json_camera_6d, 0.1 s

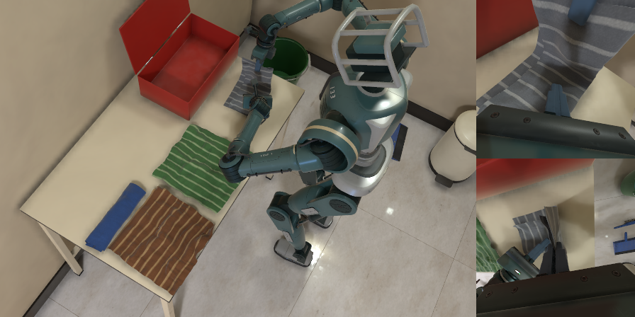R 79 -352 2058, -16 60 78, 45 -66 60, 3. L 68 -250 2113, -5 -35 94, 100 4 6, 0. Base. Camera 1758, 7 -47 -88
{"right": {"position": [0.079, -0.352, 2.058], "rotation": [-0.879, -0.449, 0.164, 0.450, -0.663, 0.599], "gripper": 0.003}, "left": {"position": [0.068, -0.250, 2.113], "rotation": [0.056, -0.937, -0.344, 0.997, 0.036, 0.064], "gripper": 0.000}, "base": [0.000, 0.000, 0.000]}

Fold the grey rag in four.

{"right": {"position": [0.070, -0.338, 2.047], "rotation": [-0.879, -0.448, 0.165, 0.468, -0.742, 0.480], "gripper": 0.006}, "left": {"position": [0.071, -0.242, 2.097], "rotation": [0.056, -0.937, -0.345, 0.997, 0.036, 0.064], "gripper": 0.000}, "base": [0.000, 0.000, 0.000]}
